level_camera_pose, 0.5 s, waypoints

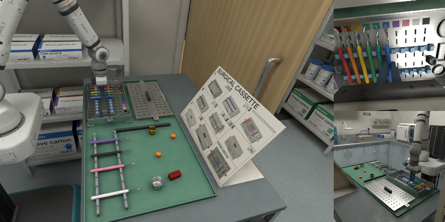R -263 595 877, 0 100 0, 29 0 -96, 8. Base. Camera 640, 6 60 80, 100 -10 0
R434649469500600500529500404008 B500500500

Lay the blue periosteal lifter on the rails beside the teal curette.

R434651469500600500529500404000
